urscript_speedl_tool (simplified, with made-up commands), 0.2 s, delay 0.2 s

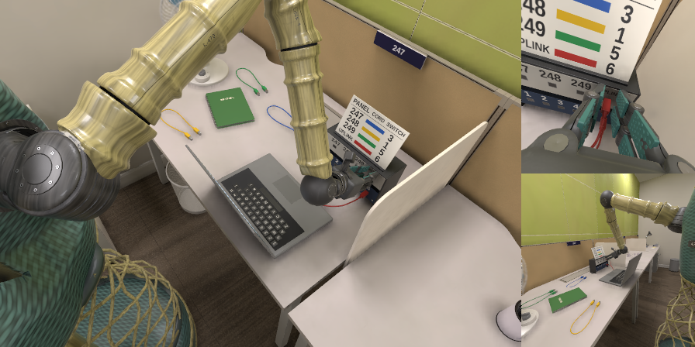R 314 757 605, 72 45 53, 60 0 -80, 22. Base. Camera 895, 1 78 63, 100 -1 0

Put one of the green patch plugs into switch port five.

speedl(in_tool([0.001, -0.001, -0.073, 0.00, 0.00, 0.00]), a=5)
rq_move(205)
set_base([0.000, 0.000, 0.00])
